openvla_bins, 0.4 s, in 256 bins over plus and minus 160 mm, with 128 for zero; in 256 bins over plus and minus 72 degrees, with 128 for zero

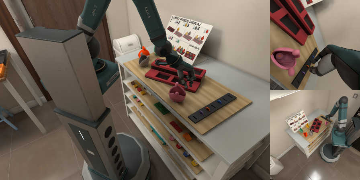R 269 -24 774, 25 94 21, 87 -32 37, 5, tips 15 32 124, 16 61 126, 6 43 74. Base. Camera 1440, -9 -77 -63

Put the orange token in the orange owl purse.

186 178 126 127 129 132 13 128 128 128 128 128 128 128 128 128 128 128 128
